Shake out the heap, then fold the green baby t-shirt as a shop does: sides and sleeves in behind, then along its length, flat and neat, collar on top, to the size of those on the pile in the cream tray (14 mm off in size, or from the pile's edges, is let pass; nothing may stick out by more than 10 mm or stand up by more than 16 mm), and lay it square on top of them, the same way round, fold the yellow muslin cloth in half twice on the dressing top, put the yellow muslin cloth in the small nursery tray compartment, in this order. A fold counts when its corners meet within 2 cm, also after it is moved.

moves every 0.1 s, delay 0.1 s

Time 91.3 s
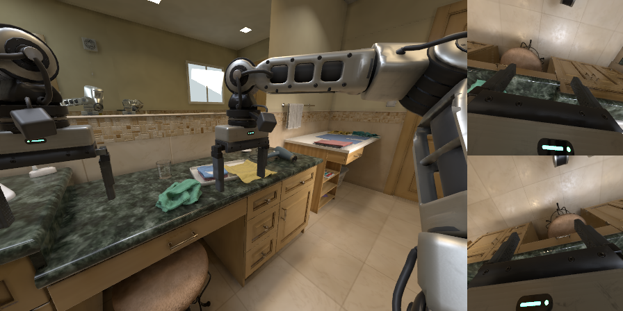C517 R506542332500600500419500441110e572491305 L432540304500600500419500441110e413497236 E464516

hold
E506510
E521535
E540569
E559600
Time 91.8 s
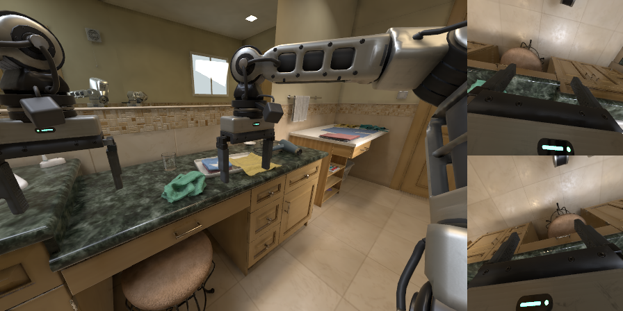C523 R513539332500600500415500447110e578488300 L438537309500600500415500447110e414494242 E468523

E569618
E569618
E558600
E539566
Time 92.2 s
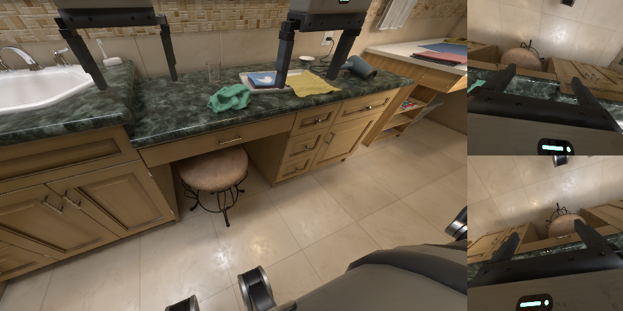C551 R543527328500600500404500473110e596476280 L464525328500600500404500473110e423482270 E484551

hold
hold
hold
hold
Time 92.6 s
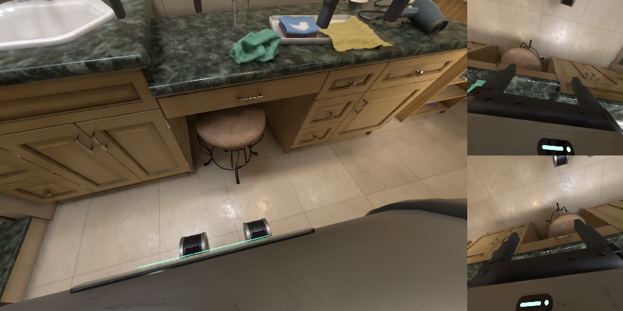C558 R550525327500600500402500480110e599474275 L472523332500600500402500480110e426480278 E488558

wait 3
R500498500 L500498500
R500493500e500493500 L500493500e500493500
R500486500e500486500 L500486500e500486500
R500481500e500481500 L500481500e500481500
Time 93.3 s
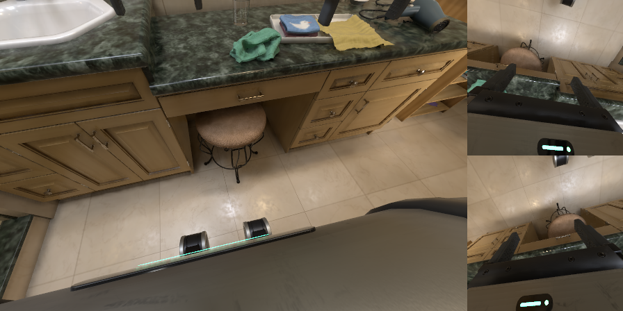C558 R550524327500600500402500480110e599472274 L472523332500600500402500480110e426479277 E488558

R500477500e499479500 L500477500e501479500
R500474500e499477499 L500474500e502478500
R500476500e499478500 L500476500e501478500
R500479500e500479500 L500479500e500479500
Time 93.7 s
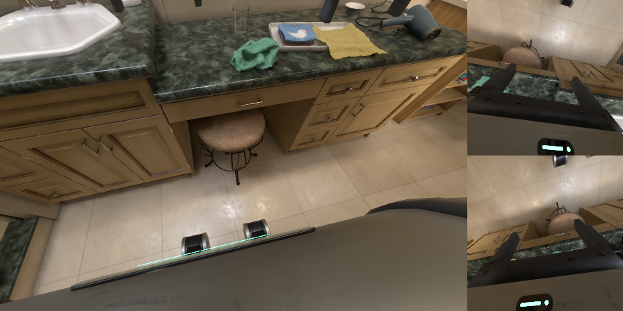C558 R550523327500600500402500480110e599472274 L471521332500600500402500479110e426478277 E488558

R500480500e500480500 L500480500e500479500
R500480500e500480500 L500480500e500480500
R500480500e500480500 L500481500e500480500
R500480500e500480500 L500480500e500480500
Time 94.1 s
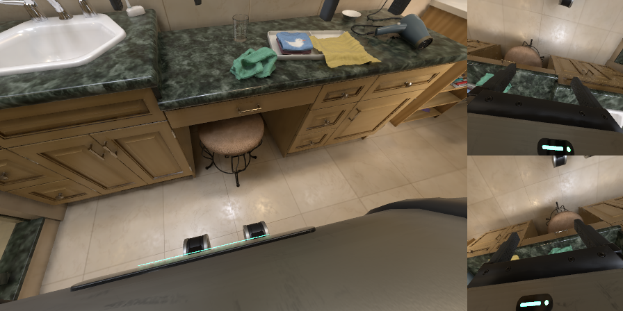C558 R550523327500600500402500480110e599472274 L471521332500600500402500480110e426478277 E488558

R500481500e500480500 L500480500e500480500
R500480500e500480500 L500480500e500480500
R500480500e500480500 L500480500e500480500
R500480500e500480500 L500481500e500480500
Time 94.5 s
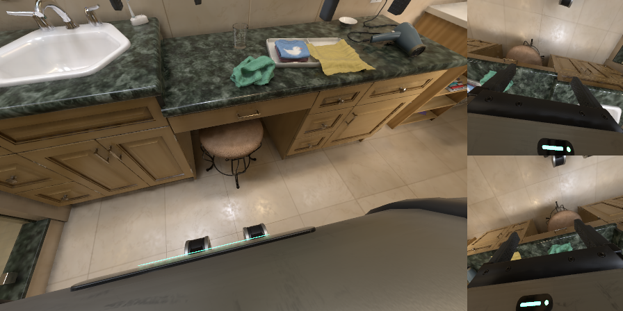C558 R550523327500600500402500480110e599472274 L471521332500600500402500480110e426478277 E488558

R500482500e500480500 L500481500e500480500
R500482500e501480500 L500481500e500480500
R500480500e500480500 L500480500e500480500
R500480500e500480500 L500481500e500481500
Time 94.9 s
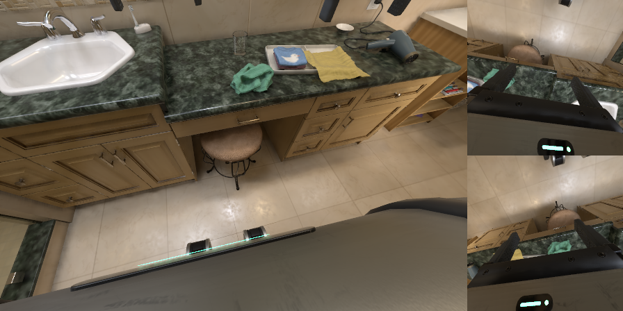C558 R550523327500600500402500480110e599472274 L472521332500600500402500480110e426478277 E488558

R500482500e501481500 L500483500e499481501
R500487500e502483501 L500487500e498482501
R500494500e501490501 L500493500e498489501
hold
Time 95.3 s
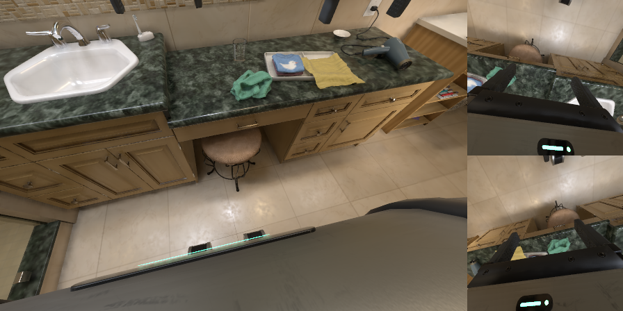C558 R550525327500600500402500480110e599473275 L472523332500600500402500480110e426479278 E488558

R500500500
hold
hold
hold
B501500497
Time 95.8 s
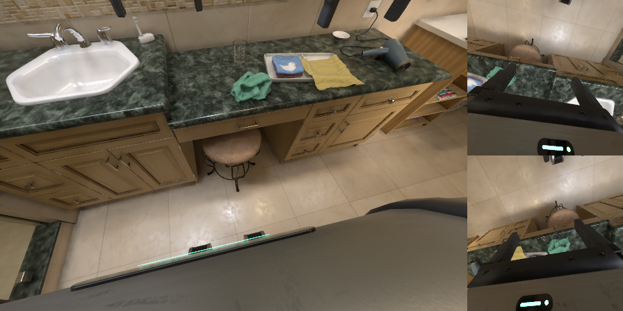C558 R550525327500600500402500480110e599474275 L472523332500600500402500480110e426480278 E488558

B503500490
B507500480
L501500501 B510500469
B513499459
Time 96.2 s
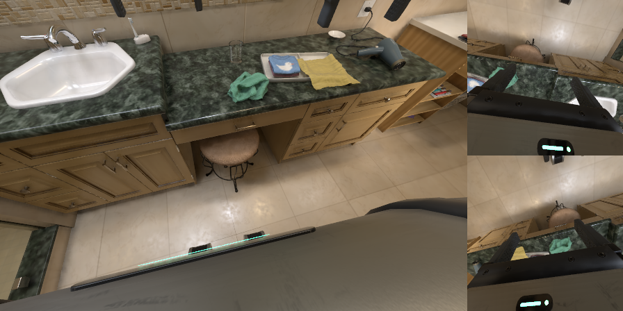C558 R550525327500600500402500480110e600474274 L472523332500600500402500480110e427480279 E488558

R501500500 B516499450
L501500500 B519499442
R501500500 B521499435
L501500500 B523499429
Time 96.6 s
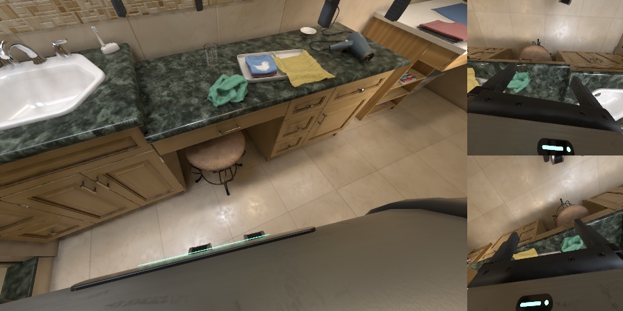C558 R550525327500600500402500480110e601474273 L472523332500600500402500480110e427480281 E488558

B524498424
L501500500 B525498421
R501500500 B525498420
B526498419
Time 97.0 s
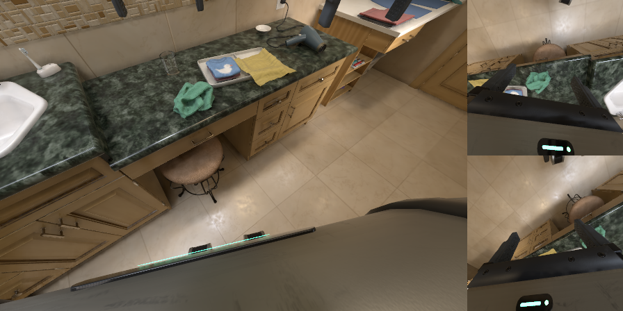C558 R550525327500600500402500480110e601474273 L472523332500600500402500480110e428480281 E488558

B526498420
B525498422
B523498426
B522499431
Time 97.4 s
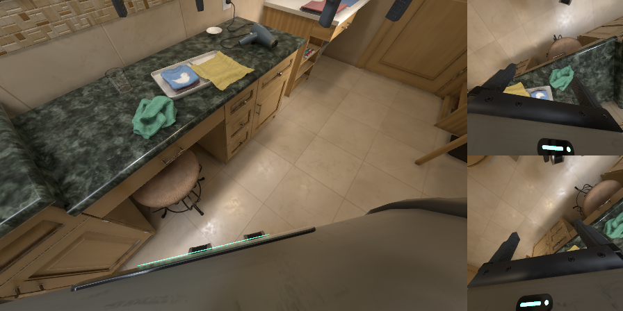C558 R551525327500600500402500480110e601474273 L472523332500600500402500480110e428480281 E488558

B520499437
R499500500 B518499445
B515499453
B512500462
